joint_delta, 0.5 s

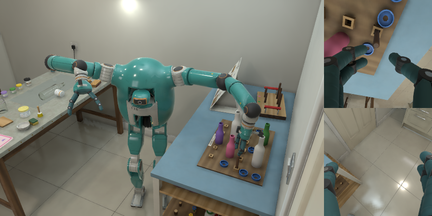R joints 115 88 -74 119 -95 59 -46, 532 -201 349, 72 27 -64, 35 -94 0, 126, tips 0 -75 146, 12 74 147, -12 74 147. L joints 99 78 -95 45 -63 90 -19, 522 554 149, -1 -12 -99, 100 -9 0, 34, tips 0 26 146, 12 -25 147, -12 -25 147. Torso joints 467. Base. Camera 1626 292 1037, -85 -9 -51, -10 99 -1

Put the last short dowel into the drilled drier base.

Rt500500500i500500500m500500500 L448497505515511450496501t500500500i500500500m500500500 B500500500
